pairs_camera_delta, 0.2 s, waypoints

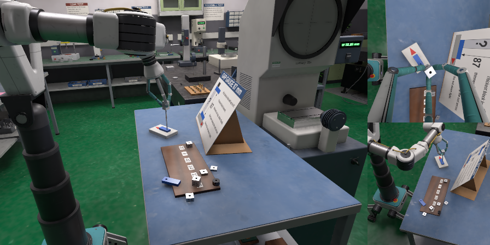R -85 -89 1102, 27 78 56, 94 -9 -32, 23, tips 0 -18 199, 15 8 199, -17 10 199. Base. Camera 498, -3 -92 -38

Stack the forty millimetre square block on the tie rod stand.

position x=+0 y=+4 z=+1 rotation rx=+0.0 ry=+0.1 rz=-0.2 grip=-15 thumb thumb_x=-1 thumb_y=+8 thumb_z=-2 index index_x=-4 index_y=-2 index_z=-1 middle middle_x=+11 middle_y=-8 middle_z=-4 | base forward=+0 left=+0 turn_left=+0.0
